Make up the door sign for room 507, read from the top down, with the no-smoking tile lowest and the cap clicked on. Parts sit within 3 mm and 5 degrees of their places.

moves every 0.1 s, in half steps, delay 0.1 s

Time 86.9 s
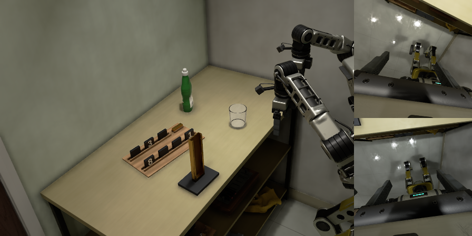C534 R603699583500600500549500587110e662679607 L575705526500600500549500587110e603685469

hold
R500496500 L500496500
R500486500e500486500 L500486500e500486500
R500472500e502470501 L500472500e500470500
R500460500e500460500 L500460500e500460500
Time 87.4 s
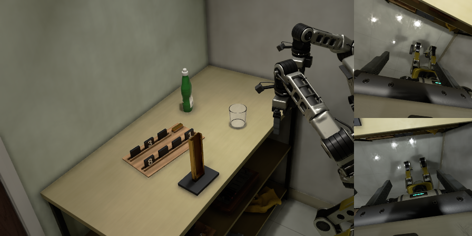C534 R603696583500600500549500587110e662676607 L575702526500600500549500587110e603681469

R500450500e499458491 L500450500e501456504
R500450500e500456487 L500450500e501456504
R500454500e502456492 L500456500e501458503
R500460500e500458500 L500460500e500458500
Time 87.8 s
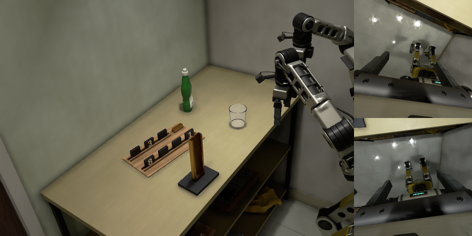C534 R603685583500600500549500587110e662667605 L575692526500600500549500587110e603672470

R500460500e499458502 L500460500e500458500
R500460500e499458502 L500460500e500458500
R500460500e499460504 L500460500e501458498
R500458500e500458500 L500458500e500458500
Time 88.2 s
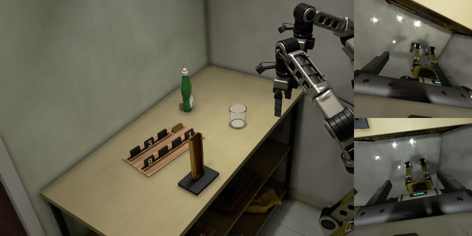C534 R603676583500600500549500587110e662658606 L575682526500600500549500587110e603663470

R500458500e500458500 L500458500e500458500
R500458500e501456498 L500456500e500458500
R500458500e499458502 L500458500e500458500
R500466500e499460510 L500466500e497460495
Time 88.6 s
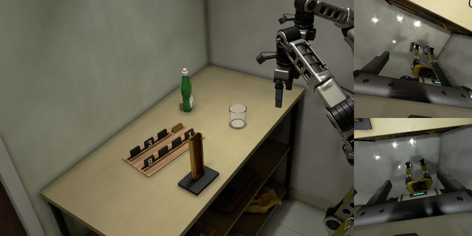C534 R603668583500600500549500587110e662649606 L575674526500600500549500587110e603654470

R500478500e501468515 L500480500e498470493
hold
hold
hold
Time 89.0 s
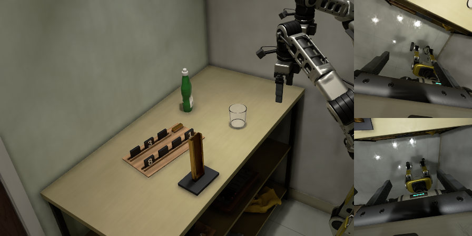C534 R603665583500600500549500587110e662644608 L575672526500600500549500587110e603650469

hold
hold
B500500502
B500500511
B500500527
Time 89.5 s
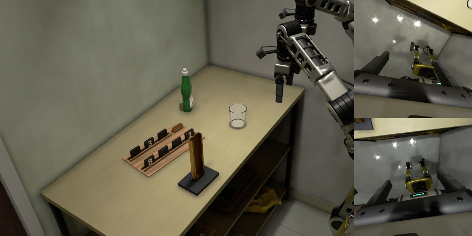C534 R603665582500600500548500588110e661645607 L575671525500600500548500588110e604650468

B500500543
R499500497 L499500496 B500500556
R499500497 B500500565
L501498498 B500500570
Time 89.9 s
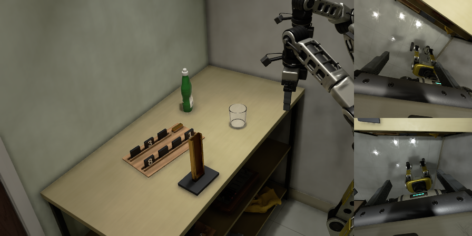C534 R597665570500600500534500594110e650645604 L578671510500600500534500594110e615650458

B500500569
B500500564
B500500554
B500500541
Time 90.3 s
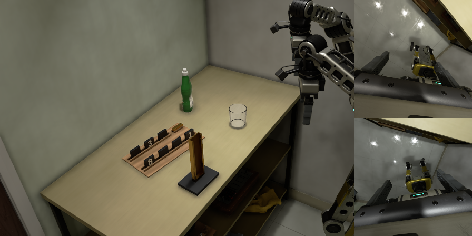C534 R592665555500600500516500599110e638645598 L586671491500600500516500599110e631650448

B500500525
L499500502 B502500512
R501500504 L499500504 B512500514
R499500502 B528501528
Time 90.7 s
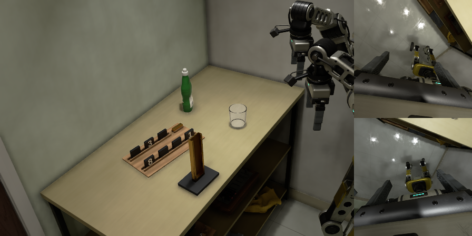C534 R590665550500600500510500600110e633645596 L588671487500600500510500600110e635650445

L494502500 B540501541
L491504495 B542501544
B534501536
B518501519
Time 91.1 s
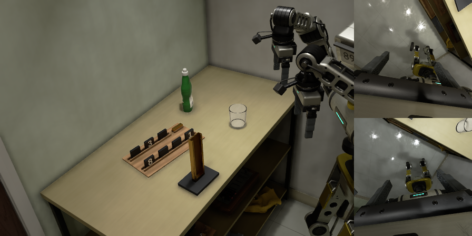C534 R571665541500600500498500600110e610645592 L576672477500600500498500600110e630650442

hold
L505498504 B498500500
B500500502
B503500504
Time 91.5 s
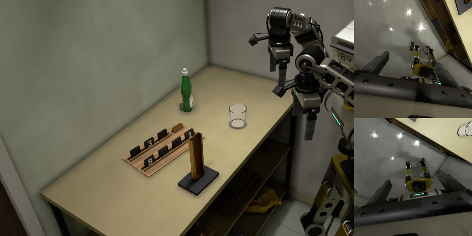C534 R572665540500600500497500600110e608645591 L577671477500600500497500600110e630650442

B505500505
B506500505
B507500506
R499500502 B507500508
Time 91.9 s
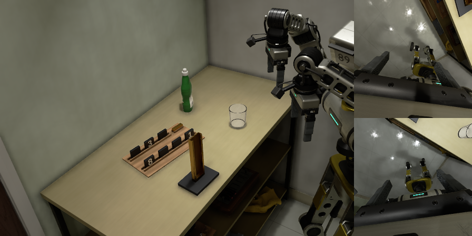C534 R569665538500600500496500600110e605645590 L575671475500600500495500600110e629650441

B508500509
B509500509
B509500510
L500500500 B509500511
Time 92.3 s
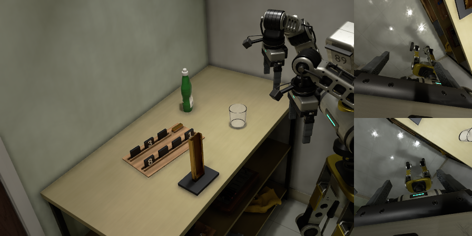C534 R564665535500600500492500600110e600645589 L573671473500600500492500600110e628650441

B510500511
B511500511
B511500511
B511500512
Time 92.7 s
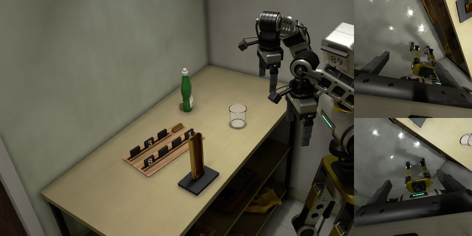C534 R561665533500600500489500599110e594645587 L571671470500600500489500599110e627650439

B511500512
B511501512
B511501511
B510500511
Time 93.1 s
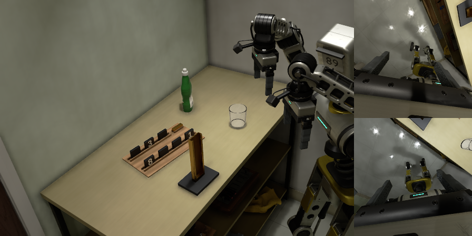C534 R556665529500600500486500599110e587645584 L569671467500600500486500599110e626650438

B510500511
B509500510
B509500509
B508500509
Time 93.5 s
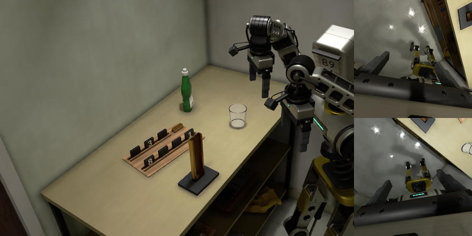C534 R553665526500600500483500599110e582645582 L567671464500600500483500598110e625650437

B508500508
B507500507
B506500506
B504500505
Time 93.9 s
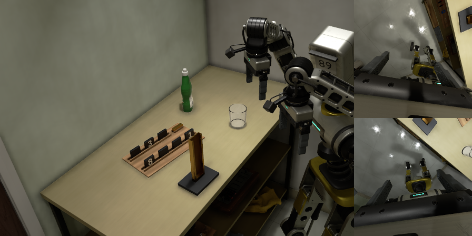C534 R550665523500600500481500598110e578645580 L565671462500600500480500598110e624650436

B503500504
B503500503
hold
B501500501
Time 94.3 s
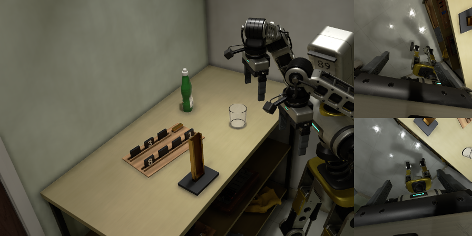C534 R549665522500600500480500598110e577645579 L565671461500600500480500598110e624650436

hold
hold
B501500501
hold
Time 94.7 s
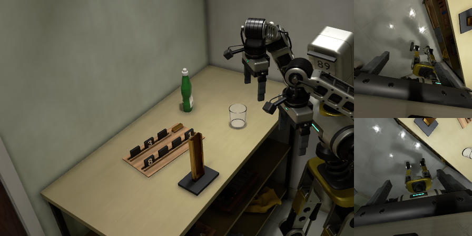C534 R549665522500600500480500598110e576645579 L565671461500600500479500598110e624650436

B502500502
B502500502
B502500503
B503500503
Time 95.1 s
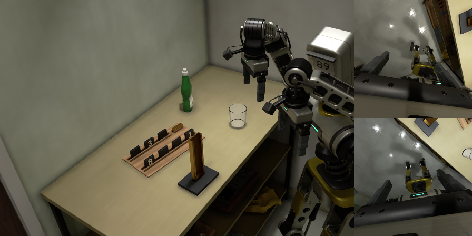C534 R548665521500600500479500598110e575645579 L565671460500600500479500598110e623650436

B503500503
B503500504
B504500504
B504500504
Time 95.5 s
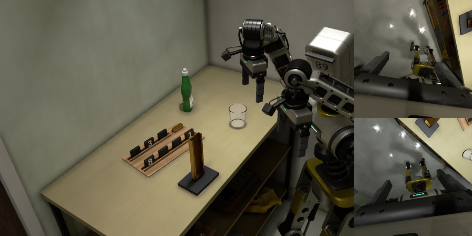C534 R547665520500600500478500598110e573645578 L564671459500600500478500597110e623650435

B504500504
B504500505
B505500505
B505500505
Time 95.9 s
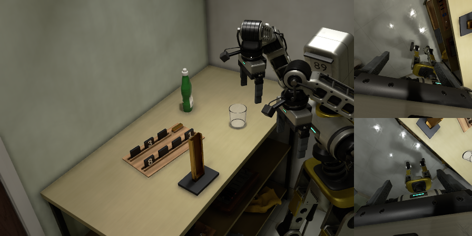C534 R545665519500600500477500597110e571645576 L563671458500600500476500597110e623650435

B505500505
B505500506
B505500506
B506500506
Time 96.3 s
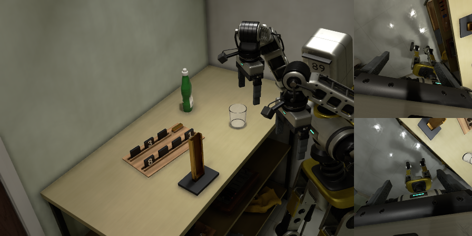C534 R543665517500600500475500597110e568645575 L563671456500600500475500597110e622650434

B506500506
B506500506
B505500506
B505500506
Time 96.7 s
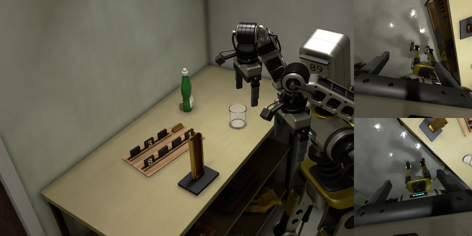C534 R541665515500600500473500596110e565645573 L561671455500600500473500596110e622650434

B505500506
B506500506
B506500506
B505500505
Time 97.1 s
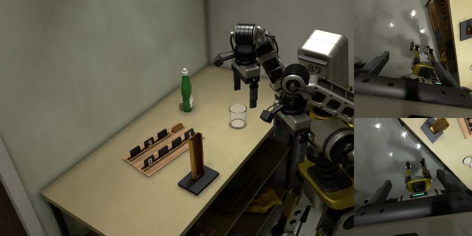C534 R539665512500600500472500596110e562645571 L561671453500600500471500596110e621650433

B505500505
B505500505
B505500506
B505500505
